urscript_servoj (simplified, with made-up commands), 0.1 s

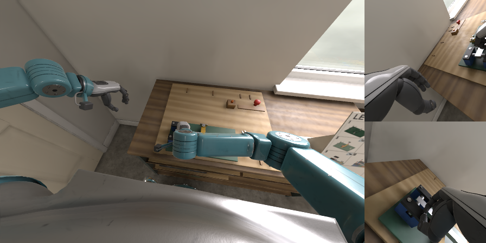R joints 57 7 -92 111 13 -100 91, 360 52 76, 0 1 -100, 100 9 0, 0, tips 17 36 107, 19 55 109, 6 45 63. L joints 100 88 -105 131 63 -48 33, 411 320 199, 0 0 -100, -94 34 0, 33, tips 15 -23 124, 23 -70 126, 7 -71 126. Torso joints 326. Base. Camera 129 12 588, 53 9 -84, 17 -99 0
right: servoj([0.9885, 0.1296, -1.5988, 1.9428, 0.2278, -1.7409, 1.5842])
right: rq_move(255)
right: set_thumb([0.017, 0.036, 0.107])
right: set_index([0.019, 0.055, 0.109])
right: set_middle([0.006, 0.045, 0.063])
left: servoj([1.7447, 1.5291, -1.8369, 2.2891, 1.0977, -0.8415, 0.5757])
left: rq_move(167)
left: set_thumb([0.015, -0.023, 0.124])
left: set_index([0.023, -0.070, 0.126])
left: set_middle([0.007, -0.071, 0.126])
set_torso([0.326])
set_base([0.000, 0.000, 0.0000])

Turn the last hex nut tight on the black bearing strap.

right: servoj([0.9907, 0.1243, -1.6046, 1.9365, 0.2309, -1.7525, 1.6029])
right: set_thumb([0.022, 0.058, 0.091])
right: set_index([0.024, 0.036, 0.094])
left: servoj([1.7462, 1.5294, -1.8355, 2.2896, 1.0999, -0.8432, 0.5748])
left: set_thumb([0.015, -0.022, 0.124])
